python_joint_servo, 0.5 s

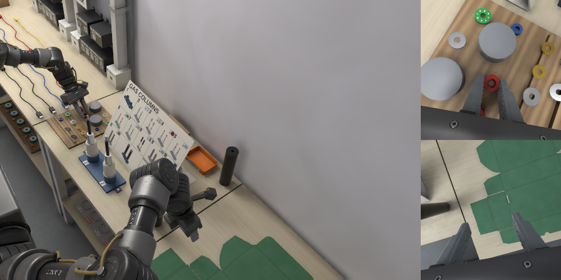R joints 150 47 -128 114 -76 25 -30, 485 -370 331, 26 0 -97, 0 -100 0, 64. L joints 98 65 -123 76 -47 34 -141, 533 501 27, 17 -47 -87, -94 -34 0, 22. Torso joints 656. Camera 117 -787 1255, 48 51 -72, 80 -58 13
right.servo_j([2.617, 0.829, -2.233, 1.997, -1.327, 0.437, -0.527])
right.gripper.move(0.064)
left.servo_j([1.703, 1.134, -2.139, 1.325, -0.823, 0.592, -2.464])
left.gripper.move(0.022)
torso.move(0.656)

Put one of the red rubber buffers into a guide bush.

right.servo_j([2.617, 0.830, -2.234, 1.997, -1.328, 0.437, -0.528])
left.servo_j([1.819, 1.179, -2.100, 1.476, -0.931, 0.529, -2.391])
left.gripper.move(0.021)
